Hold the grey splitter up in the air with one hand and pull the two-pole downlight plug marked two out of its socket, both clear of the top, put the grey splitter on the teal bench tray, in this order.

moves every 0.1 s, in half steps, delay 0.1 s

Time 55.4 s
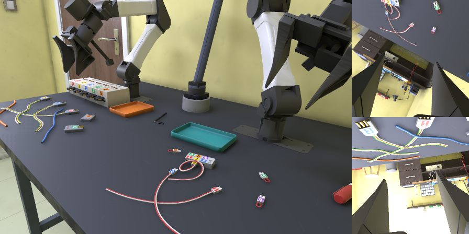C520 R414536447458572445579499438075 L551527350438574473570536438075

hold
R507498493498500494500 L482508505500498493500
R517492482495502484500 L453522511501492483500
R528486473491504475500 L424536518500486474500
R535482466490504469500 L405546522500482469500
R539482461490504466500 L396556523498480468500
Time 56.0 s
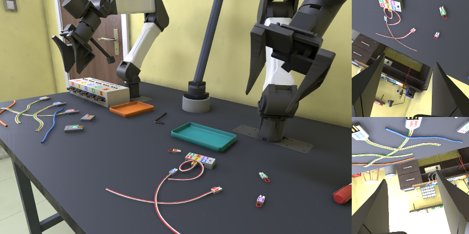C520 R418535443465574443577488437075 L542532352449581471577527442075

R540482458492504462500 L399566524497480466500
R541480460494506461500 L414574521497480466500
R541480460494506461500 L432582520498482468500
R540480463496506464500 L450580515501486476500
R537482465497506466500 L464572514502492485500
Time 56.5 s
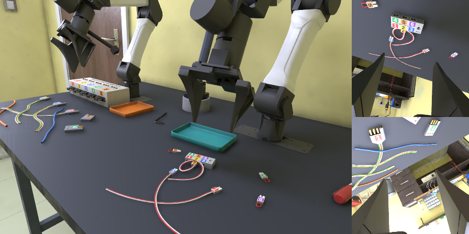C520 R427530434486578439567462436075 L522548357477591464588505454075

R533484470500506469500 L478550507500494493500
R527488476500506474500 L489526505
R520490483500504481500
L500502500499500498500
hold
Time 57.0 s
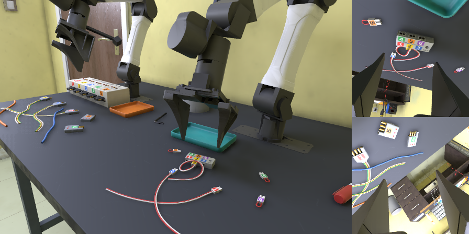C520 R433527428499579439555449434075 L518556359482592464590500456075

R502500499
hold
L500510500
L502526499
L502538499499502498500
L503542501
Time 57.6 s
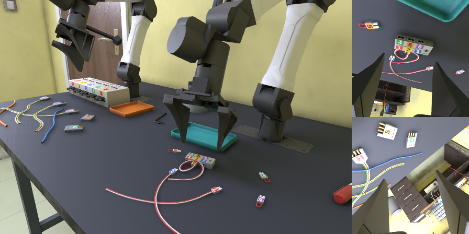C520 R433527428500579439555449434075 L518559359483592464590500456075

L504536500499502498500
L504530500499502498500
L502520499
hold
hold
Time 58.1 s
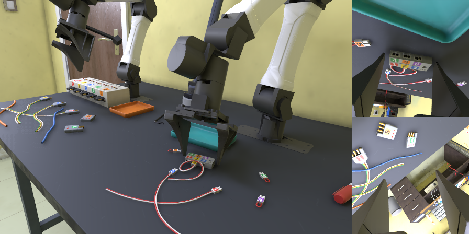C520 R433527428500579439555449434075 L519566359483592464589499455075

L500502500499500498460
L500502500499500498460
L500500500500500500460
L499500498500500500460
L500500500500500500490
L500500500500500500490
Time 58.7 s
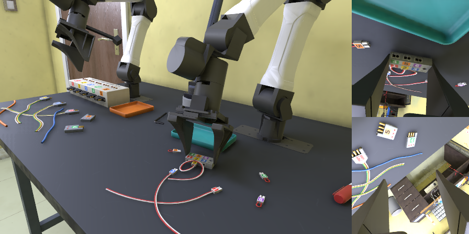C520 R433527428500579439555449434075 L519566359484592464589498455059

L500500500498500501490
hold
L500500500500500500500
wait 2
R512496490505504490460 L497468499498508501500
R522490479512508481460 L497436499499514503500
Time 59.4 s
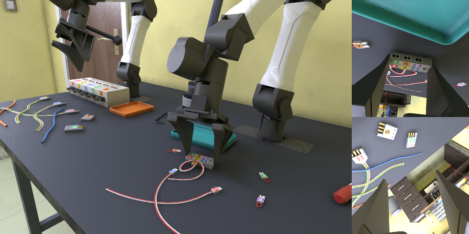C520 R433527428500579439555449434075 L519566359484592464589498455059

R533486470516512473470 L497412502499526503500
R537484465518512469500 L496406505499534503500
R540482463521514465500 L496406505498540504500
R540482463521514465500 L496410505499540506500
R543480463520514464500 L496410505499542506500
